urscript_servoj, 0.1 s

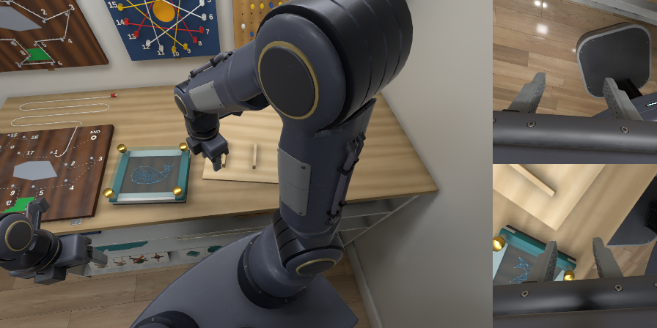R joints -61 24 -57 119 1 50 92, 365 -169 146, 0 1 -100, -100 -4 0, 44. L joints -3 8 6 131 -29 47 9, 311 200 121, 0 0 -100, -35 -94 0, 72. Torso joints 510. Base. Head -36 58. Camera 27 -40 689, 43 -31 -85, -59 -81 0
servoj([-1.0611, 0.4254, -1.0019, 2.0733, 0.0221, 0.8645, 1.6091]) # right
rq_move(153) # right
servoj([-0.0507, 0.1482, 0.1041, 2.2871, -0.5008, 0.8280, 0.1621]) # left
rq_move(87) # left
set_torso([0.510])
set_base([0.000, 0.000, 0.0000])
set_head([-0.6269, 1.0155])

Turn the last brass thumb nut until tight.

servoj([-1.0822, 0.3256, -1.0897, 2.1175, -0.0767, 0.8800, 1.5914]) # right
servoj([-0.0510, 0.1491, 0.1040, 2.2862, -0.5020, 0.8281, 0.1629]) # left
set_head([-0.6254, 1.0146])
